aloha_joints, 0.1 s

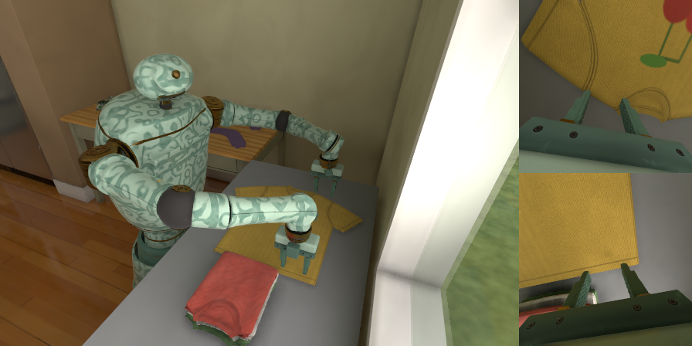R joints 109 14 -109 65 -106 91 -72, 624 -96 42, 0 0 -100, 100 9 0, 54. L joints 87 44 -70 84 116 -117 -9, 591 289 49, 0 0 -100, -100 -8 0, 53. Torso joints 205. Base. Camera 800 -646 710, -40 75 -53, 88 47 0
[1.510, 0.774, -1.224, 1.472, 2.023, -2.045, -0.162, 0.48, 1.898, 0.244, -1.894, 1.142, -1.845, 1.582, -1.265, 0.49, 0.205, 0.000, 0.000, 0.000]

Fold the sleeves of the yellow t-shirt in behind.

[1.492, 0.774, -1.220, 1.467, 2.002, -2.028, -0.177, 0.48, 1.884, 0.243, -1.896, 1.139, -1.849, 1.568, -1.259, 0.49, 0.205, 0.000, 0.000, 0.000]
